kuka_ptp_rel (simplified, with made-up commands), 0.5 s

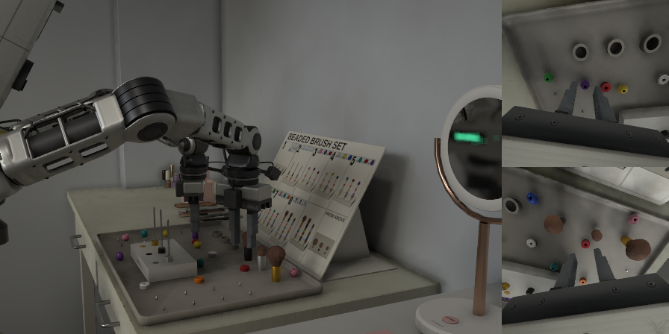R joints 114 11 -127 68 -54 73 7, 539 -88 822, 0 0 -100, 58 -81 0, 31. L joints 112 32 -121 90 -71 72 -144, 490 168 792, 1 0 -100, -24 -97 0, 29. Torso joints 241. Base. Camera 227 -1116 1147, 30 94 -16, 95 -30 0

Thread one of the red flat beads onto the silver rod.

R: PTP_REL {A1 -6.01, A2 0.19, A3 1.28, A4 -0.43, A5 -5.06, A6 -3.10, A7 6.58}
